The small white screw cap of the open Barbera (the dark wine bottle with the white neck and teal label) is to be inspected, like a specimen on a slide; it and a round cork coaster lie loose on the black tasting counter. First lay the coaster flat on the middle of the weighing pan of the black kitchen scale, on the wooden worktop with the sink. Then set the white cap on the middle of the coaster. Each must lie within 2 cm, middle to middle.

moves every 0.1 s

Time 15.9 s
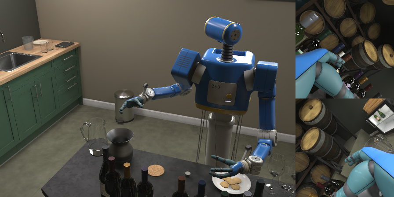C526 R478704643508493401402516491096t515488623i521606624m504606625e563716743 L575717534404485523523506597096t515512623i521394624m504394625e668736618

R501499501 L501499501
B496497500
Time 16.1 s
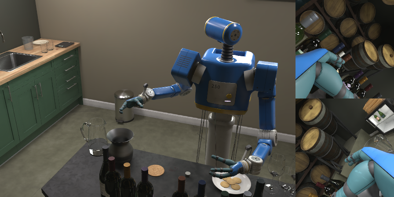C526 R478704643508493401402517491096t515488623i521606624m504606625e563716743 L575717534404485523522506597096t515512623i521394624m504394625e669736618

B487491500
B474482500
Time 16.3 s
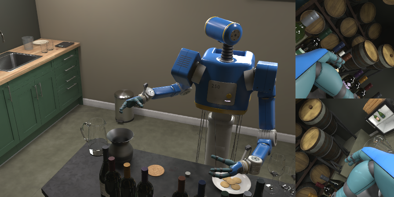C526 R478704645508493401402516491096t515488623i521606624m504606625e563716746 L575718536404484523523505597096t515512623i521394624m504394625e668736620

B463473500
B455467500
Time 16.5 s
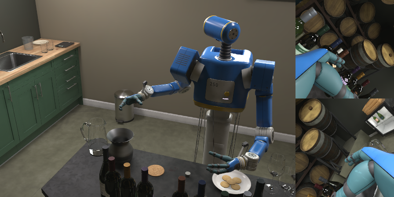C526 R476703655508493401402516491096t515488623i521606624m504606625e561716754 L573718546404484523523505597096t515512623i521394624m504394625e666736628

B451464500
B451465499
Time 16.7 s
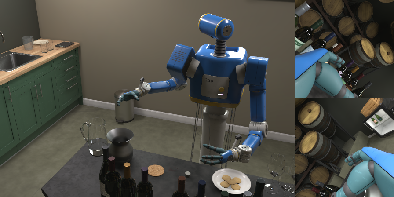C526 R471703669508492401402517491096t515488623i521606624m504606625e557716766 L568717561404485523523506597096t515512623i521394624m504394625e662736640

B456468499
B465475500
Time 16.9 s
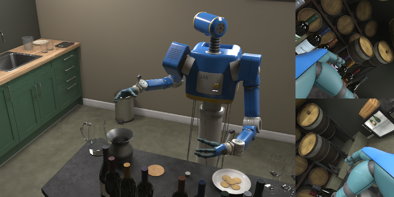C526 R467704681508492401402517491096t515488623i521606624m504606625e554716777 L563717572404485523523506597096t515512623i521394624m504394625e658736651

B476484500
B489494500
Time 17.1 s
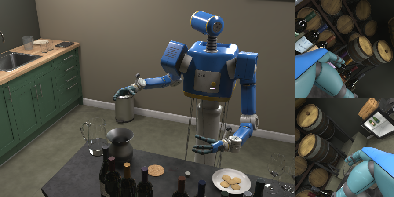C526 R465704686508492401402517491096t515488623i521606624m504606625e552715784 L562716577404485523523506597096t515512623i521394624m504394625e657736658

R507496493
hold
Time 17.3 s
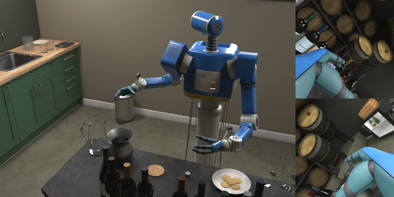C526 R466704686508492401402517491096t515488623i521606624m504606625e552715785 L563717577404485523523506597096t515512623i521394624m504394625e657736659

L503501495
hold
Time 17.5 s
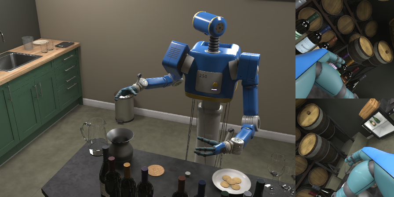C526 R468703683508493401402516491096t515488623i521606624m504606625e552715784 L565718574404484523523505597096t515512623i521394624m504394625e657736658

hold
hold
